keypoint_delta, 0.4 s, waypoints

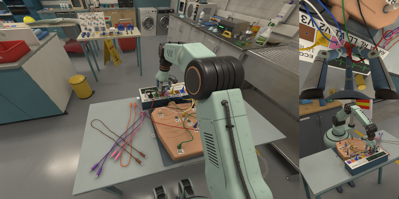R 79 479 542, -3 99 -10, -99 -5 -13, 18, tips 0 -17 146, 15 9 146, -15 8 146. Base. Head -13 46. Camera 586, 0 72 70, 100 0 0

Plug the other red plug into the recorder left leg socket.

R498483488511499523501502522t500497501i502501500m498502501 B500500500 E500500
